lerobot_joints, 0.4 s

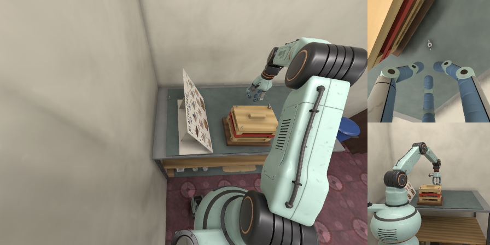R joints 23 48 69 2 59 -28, 574 -246 153, -1 0 -100, 100 7 -1, 21, tips 0 -19 146, 16 9 147, -16 9 146. Torso joints 319. Base. Camera 38 206 737, 54 -3 -84, -5 -100 0
{"j1.pos": 23.1, "j2.pos": 47.7, "j3.pos": 69.4, "j4.pos": 1.9, "j5.pos": 59.4, "j6.pos": -28.4, "grip.pos": 15, "thumb_x.pos": 0.0, "thumb_y.pos": -18.7, "thumb_z.pos": 146.4, "index_x.pos": 16.0, "index_y.pos": 9.0, "index_z.pos": 146.5, "middle_x.pos": -16.4, "middle_y.pos": 9.4, "middle_z.pos": 146.4, "t1.pos": 318.6, "forward.pos": 0.0, "left.pos": 0.0, "turn_left.pos": 0.0}

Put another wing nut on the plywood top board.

{"j1.pos": 22.5, "j2.pos": 56.2, "j3.pos": 68.5, "j4.pos": 2.1, "j5.pos": 51.1, "j6.pos": -29.5, "grip.pos": 15, "thumb_x.pos": 0.0, "thumb_y.pos": -18.0, "thumb_z.pos": 146.5, "index_x.pos": 16.2, "index_y.pos": 9.3, "index_z.pos": 146.6, "middle_x.pos": -16.2, "middle_y.pos": 9.6, "middle_z.pos": 146.4, "t1.pos": 318.6, "forward.pos": 0.1, "left.pos": 0.0, "turn_left.pos": 0.0}
